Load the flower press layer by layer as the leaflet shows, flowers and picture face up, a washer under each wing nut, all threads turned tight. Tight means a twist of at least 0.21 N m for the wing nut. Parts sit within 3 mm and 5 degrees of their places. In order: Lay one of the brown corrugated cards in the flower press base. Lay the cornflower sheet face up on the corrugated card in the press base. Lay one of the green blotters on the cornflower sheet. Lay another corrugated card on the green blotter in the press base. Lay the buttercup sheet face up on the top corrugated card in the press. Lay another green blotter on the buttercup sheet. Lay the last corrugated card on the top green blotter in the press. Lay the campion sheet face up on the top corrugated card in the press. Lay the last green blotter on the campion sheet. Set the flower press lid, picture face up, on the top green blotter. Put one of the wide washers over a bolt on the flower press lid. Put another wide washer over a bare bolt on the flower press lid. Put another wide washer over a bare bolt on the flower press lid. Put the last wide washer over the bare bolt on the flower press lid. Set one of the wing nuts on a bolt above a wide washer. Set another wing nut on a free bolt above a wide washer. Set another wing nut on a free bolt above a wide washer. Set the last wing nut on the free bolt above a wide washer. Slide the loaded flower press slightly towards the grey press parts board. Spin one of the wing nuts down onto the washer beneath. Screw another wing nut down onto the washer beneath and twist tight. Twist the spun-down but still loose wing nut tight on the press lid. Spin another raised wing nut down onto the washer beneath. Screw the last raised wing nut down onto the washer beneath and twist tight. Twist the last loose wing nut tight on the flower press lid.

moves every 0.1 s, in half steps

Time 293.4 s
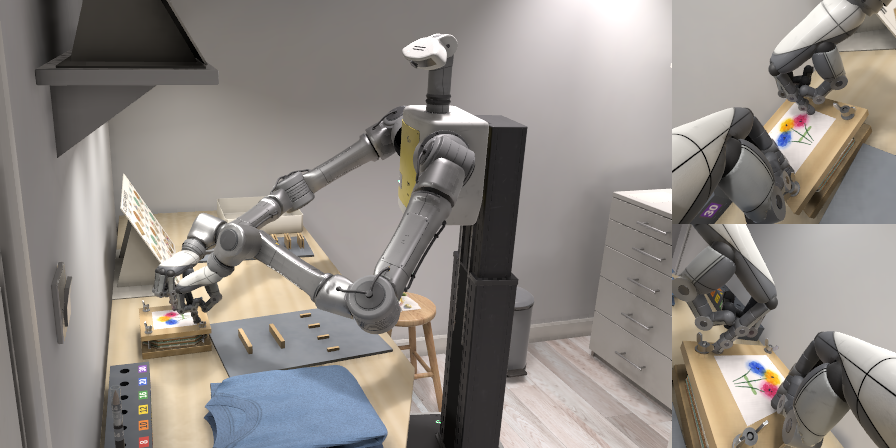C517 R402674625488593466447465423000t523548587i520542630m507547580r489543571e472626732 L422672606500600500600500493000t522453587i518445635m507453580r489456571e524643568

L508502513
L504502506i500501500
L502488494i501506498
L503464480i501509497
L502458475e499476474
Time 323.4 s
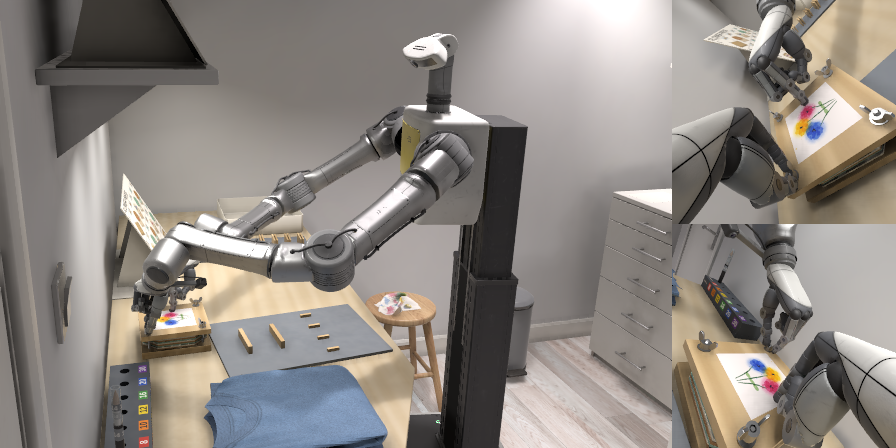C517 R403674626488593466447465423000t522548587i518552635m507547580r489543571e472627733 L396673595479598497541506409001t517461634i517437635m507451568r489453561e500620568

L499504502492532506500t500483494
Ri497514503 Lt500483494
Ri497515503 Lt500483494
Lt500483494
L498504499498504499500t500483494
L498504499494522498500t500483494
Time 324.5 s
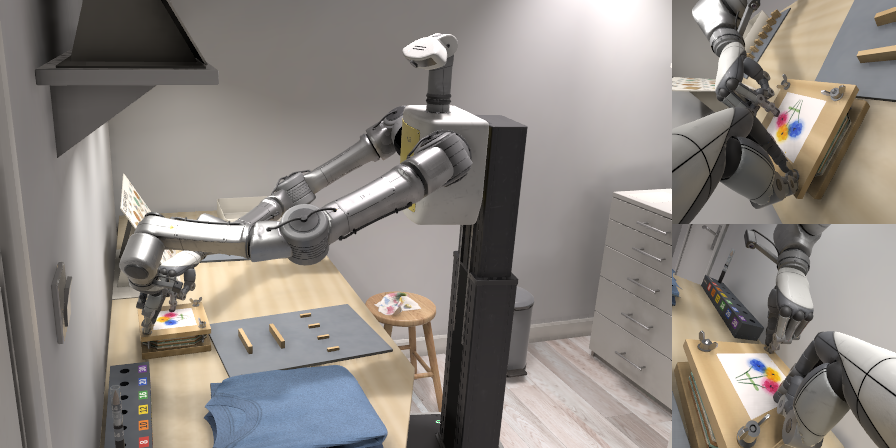C517 R403674626488593466447465423000t522548587i518552635m507547580r489543571e472627733 L396673595476597497493496400001t517462634i517438635m507451568r489453561e486609580

Lt500482494
Ri497514503 Lt500482494
L498502499498504499500t500482494
Ri497515503 L498502499496514499500t500482494
L498502499494524498500t500483494
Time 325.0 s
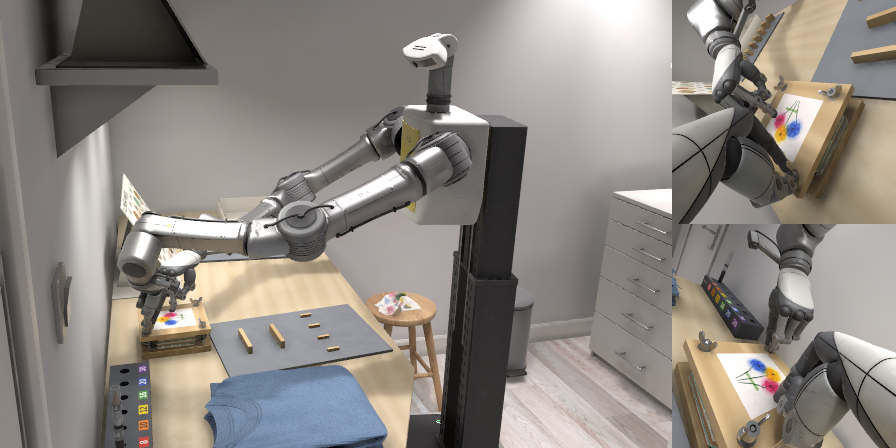C517 R403674626488593466447465423000t522548587i518552635m507547580r489543571e472627733 L396673595477597497487494401001t517461634i517437635m507451568r489453561e484608583

L497502501492526497500t500483494
Ri497514503 L497502501492524497500t500483494e447442596
Re500498489 L502502501494516498500t500483494e455448586
Ri497514503 Lt499483494
L502502501498502499500t499482494
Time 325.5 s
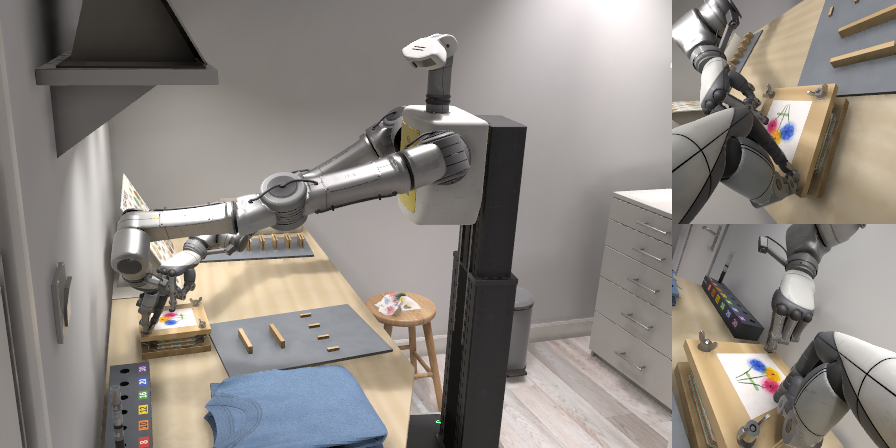C517 R403674626488593465447464423000t522548587i518553635m507547580r489543571e472627733 L396673595478597497472490405001t516462634i517438635m507451568r489453561e474597599

Lt500482493
Lt499482493
L500502500t500485495i503515495
L496504499502492501500t500494498i501506498e527536442
L498502499504482501500t500501500i500499500e551564404
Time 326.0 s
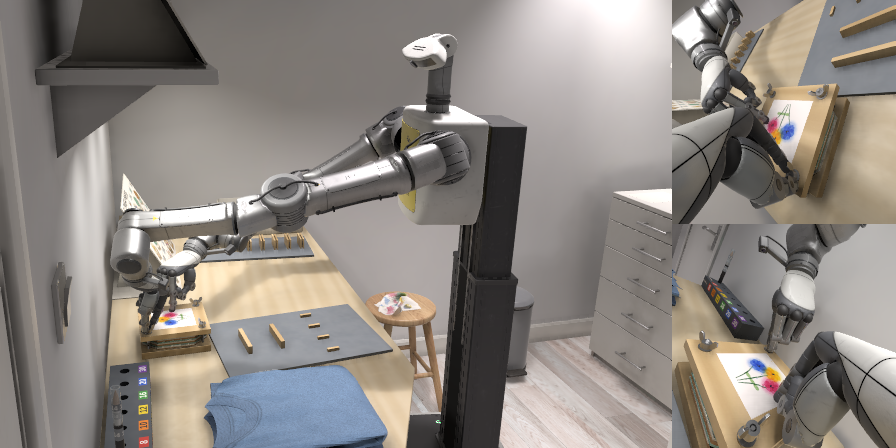C517 R403674626488593465447464423000t522548587i518553635m507547580r489543571e472627733 L396673595478598496474491404001t516462634i517438635m507451568r489453561e476599595

L501500498506478502500
L499494497506480502500i500499500
L498486499506486502500t500501500i500499500
L500476500504490501500t500502500i500498500
L501472498502494501500i500499500
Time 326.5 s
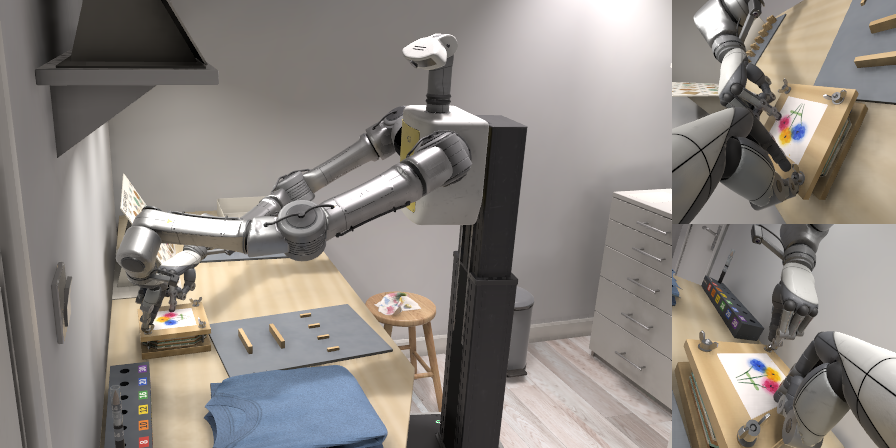C517 R403674626488593465447464423000t523548587i518553635m507547580r489543571e472627733 L396669596477597496490494401005t516464634i517435635m507451568r489453561e486608580

L499484497t500502500i500499500m500499503r500502504
Lt500501500i499499500m500502507r500501506
L498502499m500504507r500501506
Lm500501506r500501506
L499496496m500499504
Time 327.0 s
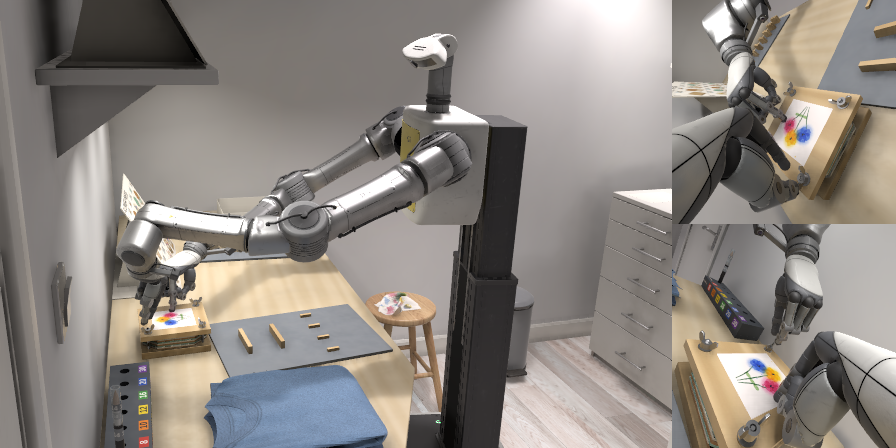C517 R403674626488593466447464423000t523548587i518553635m507547580r489543571e472627733 L396666595477597496491494401005t516466634i517434635m507454575r489455568e486608579

L503468480m500499504r500501503
L509434463
L510420455m500500502
L509426457
L506456472
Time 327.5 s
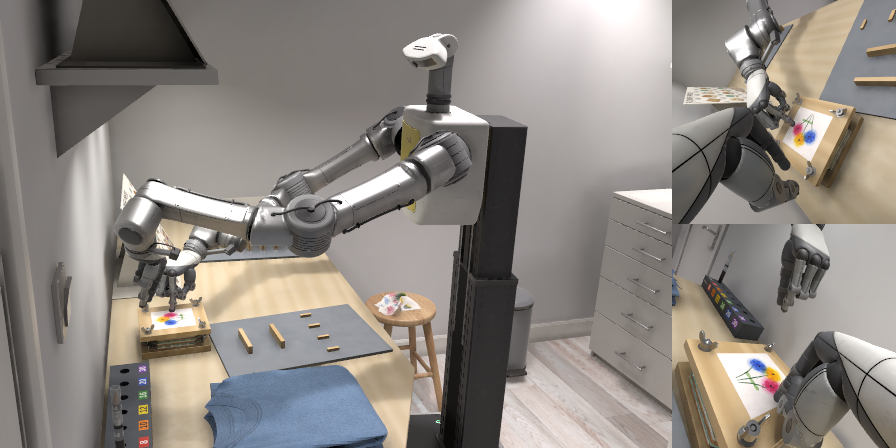C517 R403674626488593466447465423000t522548587i518553635m507547580r489543571e472627733 L398650587477597496491494401006t516466634i517434635m507453580r489456571e489601571

L501484490
hold
hold
hold
L496504499500498500500
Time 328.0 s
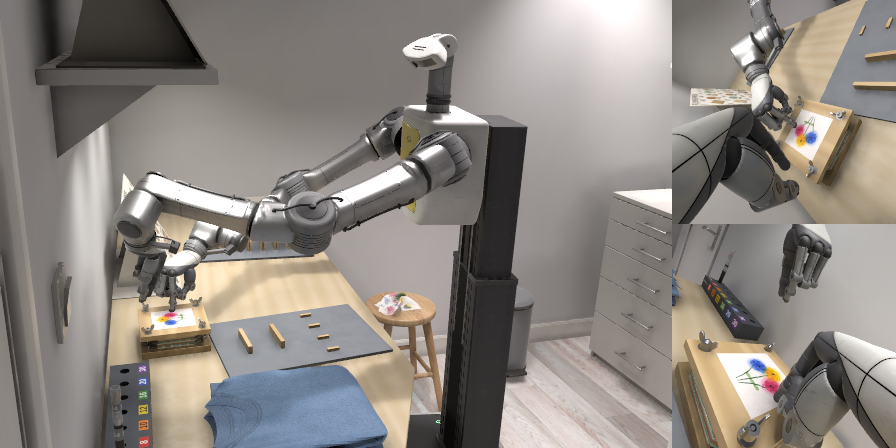C517 R403674626488593466447464423000t523548587i518553635m507547580r489543571e472627733 L399648586477597496491494401006t516466634i517434635m507453580r489456571e489600570

L497504497499492497500
L497508490498482495500
L496510486496470494500
L497510484494460492500
L497510484497450490500
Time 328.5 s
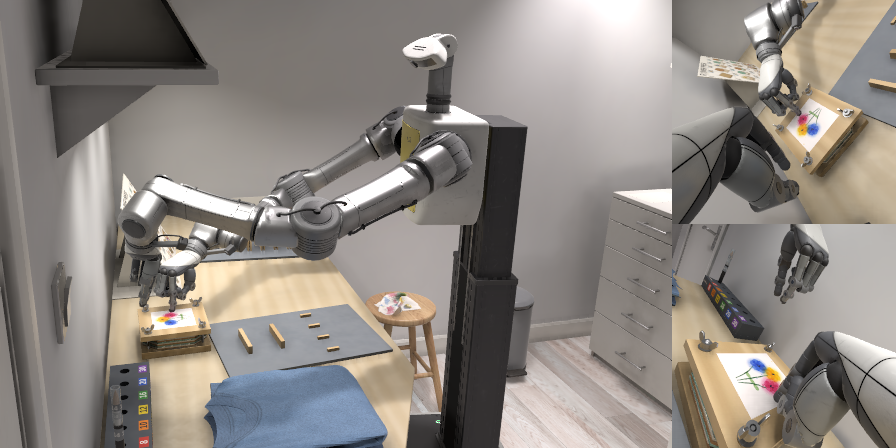C517 R403674626488593466447465423000t522548587i518553635m507547580r489543571e472627733 L399649582485598488517490402006t516466634i517434635m507453580r489456571e492602568

L496510486498442493500
L495508490502438494500
L495504496507438498500e531518473
L496502501510440501500
L497498508514444503500e533514473
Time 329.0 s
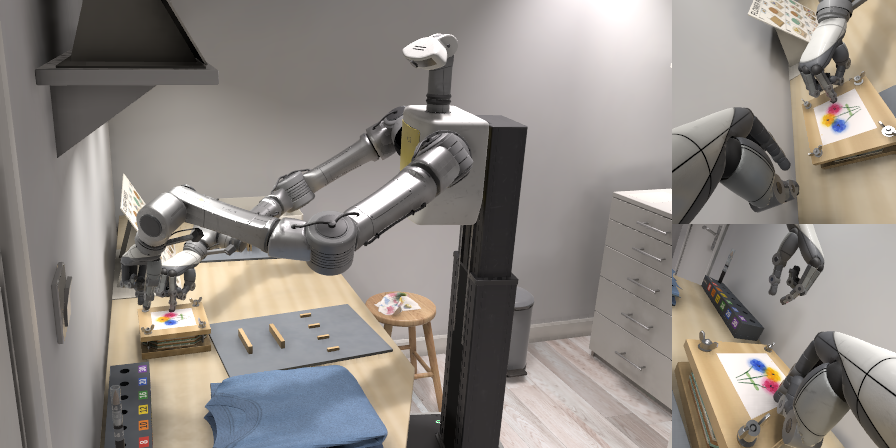C517 R403674626488593466447465423000t522548587i518553635m507547580r489543571e472627733 L398650581496599488567494426006t516466634i517434635m507453580r489456571e500607561

L498496512518450504500e530510475
L497496514518458504500e526510480
L498496512516468503500e520510486
L499496510514478503500e514508490
L500498506508488501500e510504495
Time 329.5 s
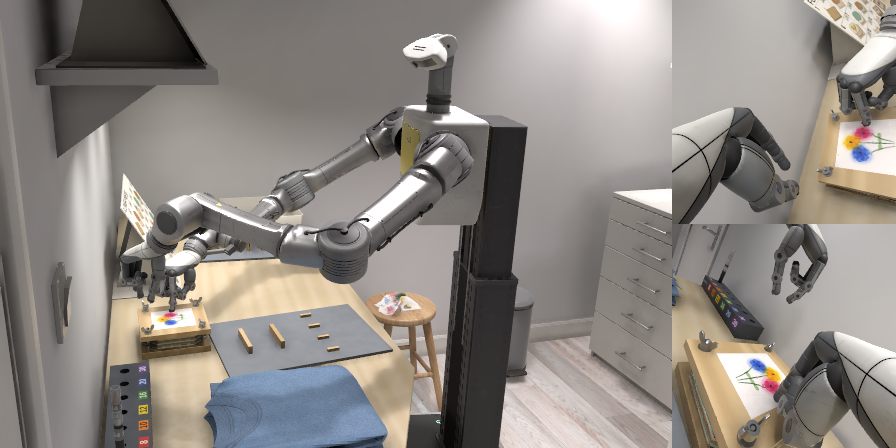C517 R403674626488593466447464423000t523548587i518553635m507547580r489543571e472627733 L399648585495600500587505451006t516466634i517434635m507453580r489456571e506610556

L499502502504496501500
hold
hold
hold
L496502499e498486495
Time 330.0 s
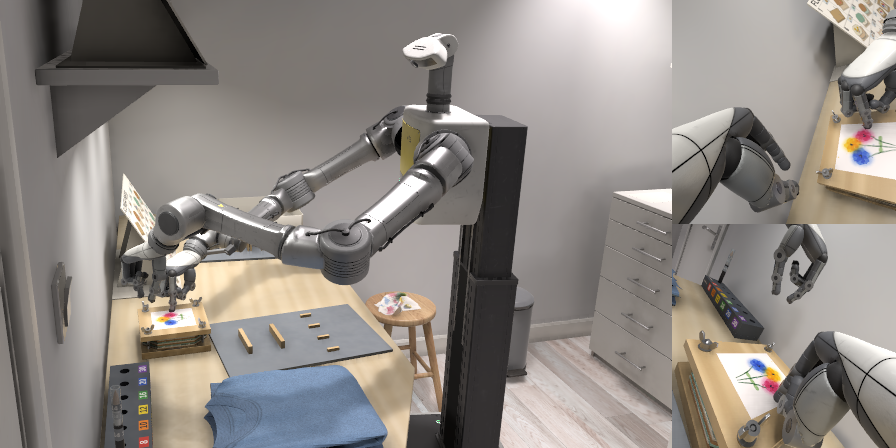C517 R403674626488593466447465423000t523548587i518553635m507547580r489543571e472626733 L399648585494600501587506452006t516466634i517434635m507453580r489456571e507610555

Le498458482
Le497442478
L498502499e497436480
Le495434483
Le496436488
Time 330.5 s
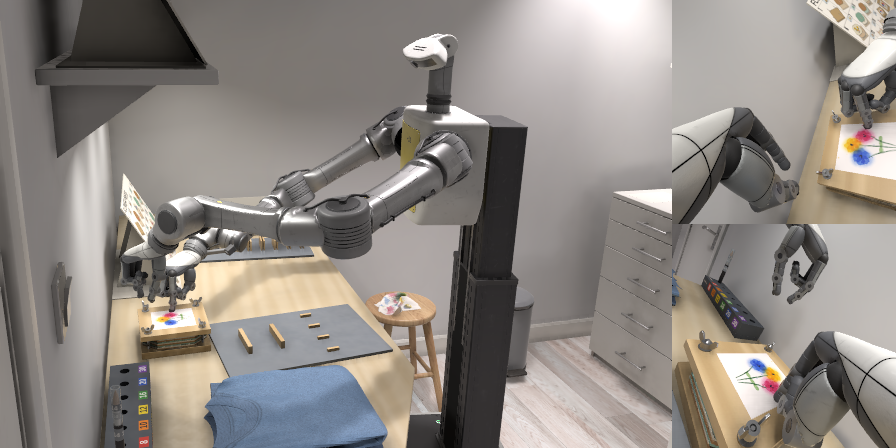C517 R403674626488593466447464423000t523548587i518553635m507547580r489543571e472627733 L398648585494600501587505451006t516466634i517434635m507453580r489456571e507595550

Le494440494
Le492438497
Le491438501
Le490440505
Le487448506
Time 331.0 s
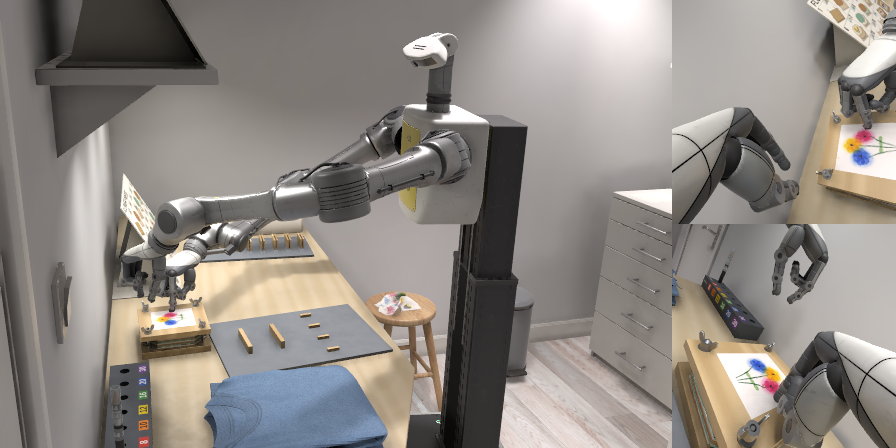C517 R403674626488593466447465423000t522548587i518553635m507547580r489543571e472626733 L398648585494600501587506451006t516466634i517434635m507453580r489456571e505578550

L499502497
hold
hold
hold
L497510503503474499500
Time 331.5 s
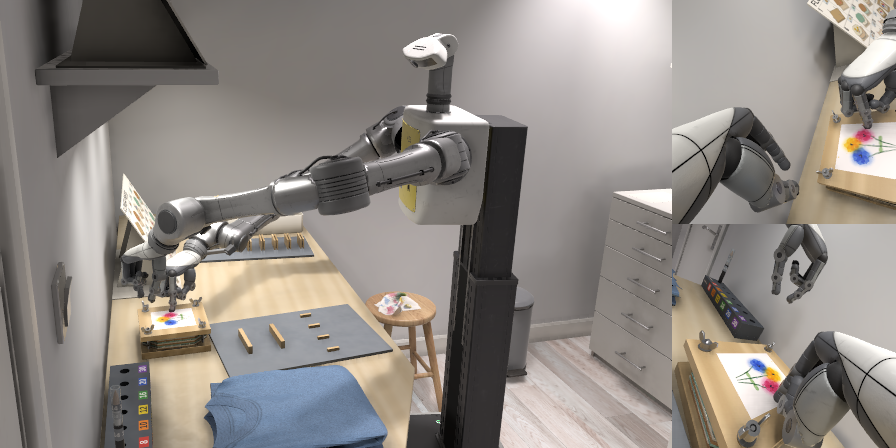C517 R403674626488593466447465423000t523548587i518553635m507547580r489543571e472626733 L398648585494600501589506454006t516466634i517434635m507453580r489456571e504575550

L495518507503450497500
L496522511504442499500
L496522511504442501500
L494522511506442502500
L495522509506440502500
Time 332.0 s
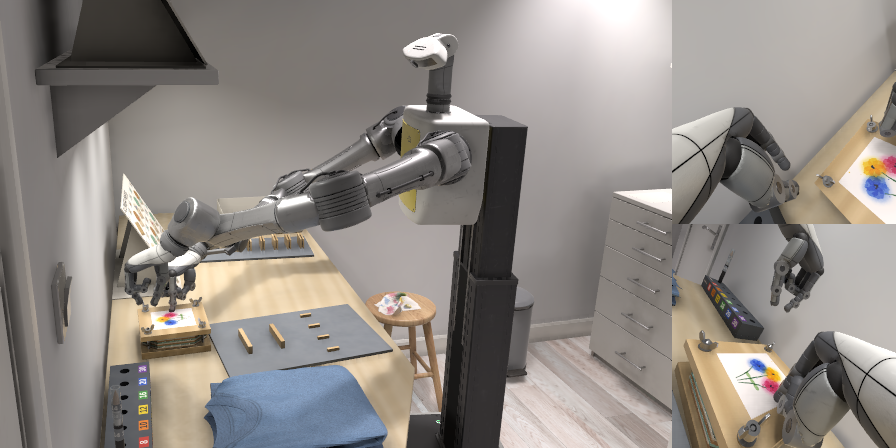C517 R403674626488593466447465423000t522548587i518553635m507547580r489543571e472626733 L398653588494600502600506507006t516466634i517434635m507453580r489456571e504582550

L497522509504440501500
L495522509504442501500
L494522511503442503500e472528530
L496522511503442503500
L496520511503442503500
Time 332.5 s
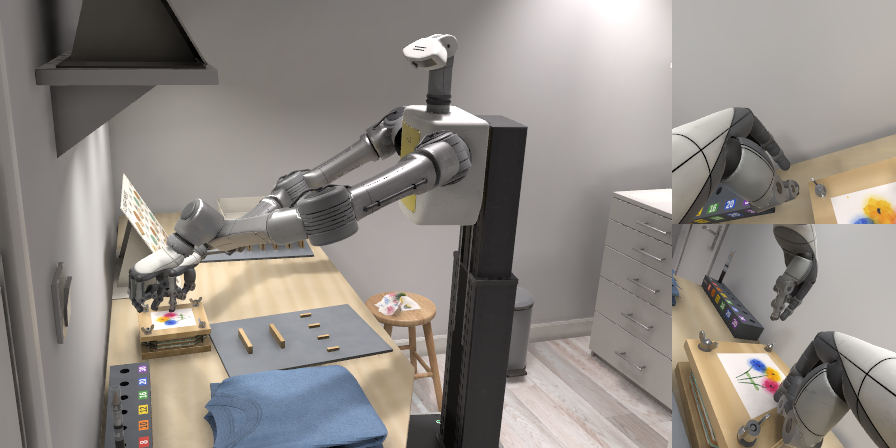C517 R403674626488593466447464423000t523548587i518553635m507547580r489543571e472627733 L397658591490599502581507558006t516466634i517434635m507453580r489456571e498592557

L497522509504440501500
L497522509502442501500
L496522511501442503500
L496522511501440503500e461524563
L496522511501442503500e462520565
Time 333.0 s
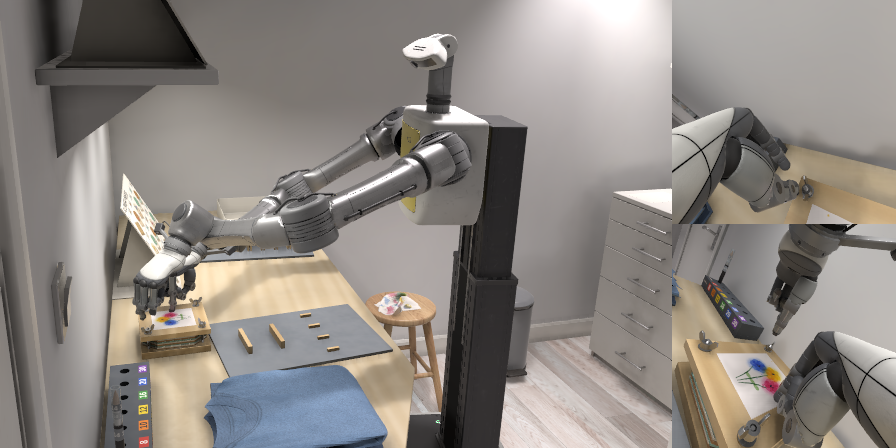C517 R403674626488593466447465423000t523548587i518553635m507547580r489543571e472627733 L396663593486599498537507592006t516466634i517434635m507453580r489456571e489601571

L496520511499442502500
Ri498514503 L497520509499446502500
L498514506499466502500
L499508502
hold
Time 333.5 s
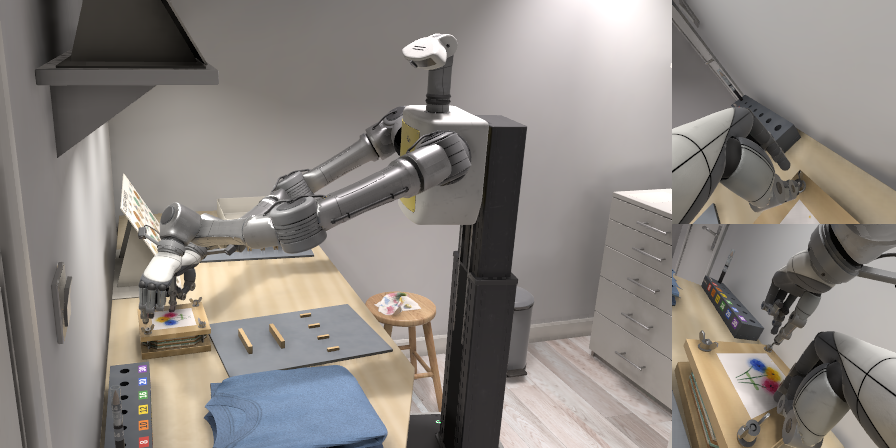C517 R403674626488593465447464423000t522548587i518553635m507547580r489543571e472627733 L396666595485599493507508599006t516466634i517434635m507453580r489456571e483605583

hold
hold
L497520497500492500500
L496536494499486502500
L495538496499488502500
